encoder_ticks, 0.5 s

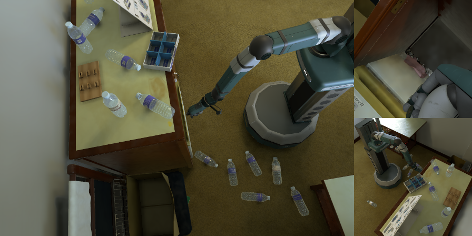R joints -10 77 81 -29 0, 719 129 696, 25 4 -97, 95 16 26, 0, tips 21 44 80, 18 47 124, 6 43 74. Torso joints 656. Base. Camera 716 630 2001, 7 -36 -93, -99 11 -12
1937,2919,2969,1715,2050,0,21,44,80,18,47,124,6,43,74,656,0,0,2048

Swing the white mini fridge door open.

1929,3063,2743,1770,2049,0,21,44,80,17,48,124,6,43,74,656,0,0,2048
